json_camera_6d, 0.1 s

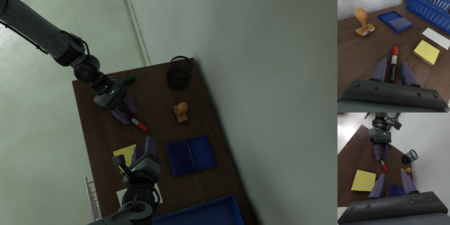R -69 98 1004, 1 -58 82, 69 -59 -43, 42. L -129 10 1167, 57 69 46, -57 73 -39, 39. Camera 1106, 13 -39 -91
{"right": {"position": [-0.069, 0.098, 1.004], "rotation": [-0.727, -0.565, -0.389, 0.686, -0.590, -0.426], "gripper": 0.042}, "left": {"position": [-0.129, 0.010, 1.167], "rotation": [0.601, 0.037, -0.798, -0.565, 0.726, -0.392], "gripper": 0.039}}

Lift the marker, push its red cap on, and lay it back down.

{"right": {"position": [-0.069, 0.098, 1.004], "rotation": [-0.727, -0.565, -0.389, 0.686, -0.590, -0.426], "gripper": 0.042}, "left": {"position": [-0.129, 0.010, 1.166], "rotation": [0.601, 0.037, -0.799, -0.566, 0.725, -0.392], "gripper": 0.043}}
